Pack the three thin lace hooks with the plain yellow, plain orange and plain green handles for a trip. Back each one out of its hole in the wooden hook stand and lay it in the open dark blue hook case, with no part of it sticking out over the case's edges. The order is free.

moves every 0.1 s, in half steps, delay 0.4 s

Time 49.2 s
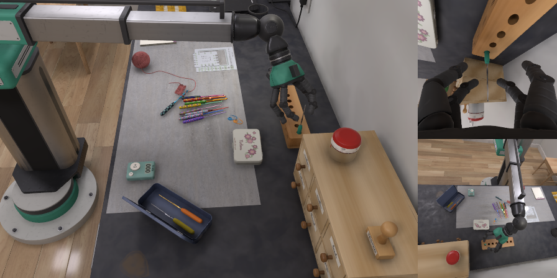C547 R556674432534575444586500551097t518457647i518570647m482526647r482474646e510628469

R500520500e500524504
hold
hold
Rm500497501r500503501
Rm500493499r500506499
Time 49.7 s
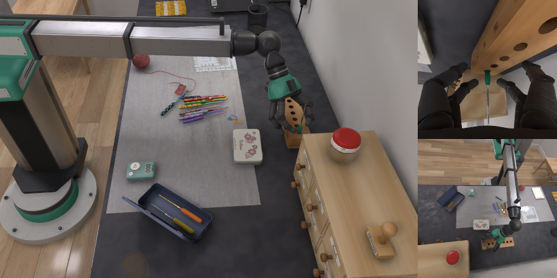C547 R556686432534575443586500551097t518457647i518570647m482526647r482474646e510640469

Rm500493498r500507498
Rm500493498r500507498
Rm500494498r500506499
Rm500494499r500505499
Rm500495499r500505499
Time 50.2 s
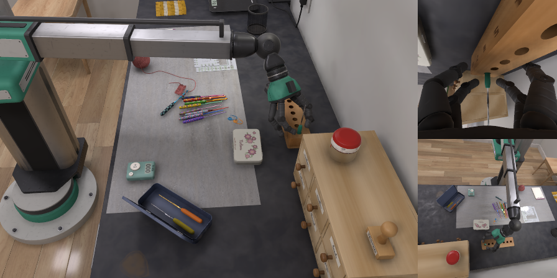C547 R556687432535574443586500551097t518457647i518570647m482523647r482477647e510641469

Rm500495499r500505499
Rm500495499r500505499
Rm500495499r500505499
hold
Rm500495498
